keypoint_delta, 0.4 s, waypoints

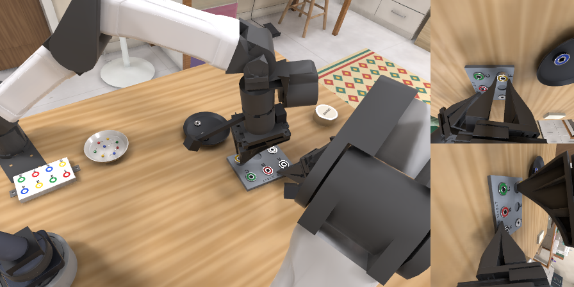R 178 487 372, -44 68 59, -40 -73 55, 0. L 92 477 402, 23 97 11, -25 -5 97, 21. Camera 505, 6 74 67, 100 -8 0

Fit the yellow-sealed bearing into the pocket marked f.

R500500500500500500500500500 L501503500501500491496499510
